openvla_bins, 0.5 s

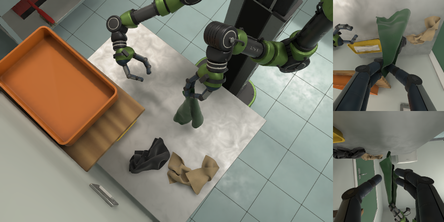R -97 -156 1262, 71 69 15, 66 -72 21, 28, tips 0 -23 145, 12 22 147, -12 22 147. L 84 -59 998, -47 42 77, 50 85 -16, 0, tips 0 3 145, 12 -4 146, -12 -5 148. Base. Camera 2141, 0 -28 -96

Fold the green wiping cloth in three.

128 128 128 128 128 128 57 128 128 128 128 128 128 128 128 128 128 128 128 128 128 128 0 128 128 128 128 128 128 128 128 128 128 128 128
